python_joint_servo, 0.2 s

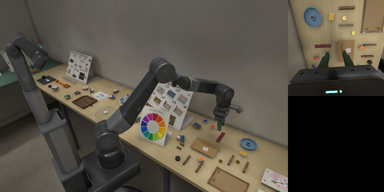R joints 19 53 57 -3 68 56, 644 -285 165, 1 -5 -100, -96 -26 0, 43. Torso joints 460. Base. Camera -181 -726 928, 48 70 -53, 80 -60 -7
arm.servo_j([0.338, 0.930, 0.994, -0.051, 1.186, 0.984])
arm.gripper.move(0.043)
torso.move(0.460)
base.move(0.000, 0.000, 0.000)

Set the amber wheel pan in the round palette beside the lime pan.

arm.servo_j([0.398, 1.024, 0.811, -0.058, 1.273, 0.979])
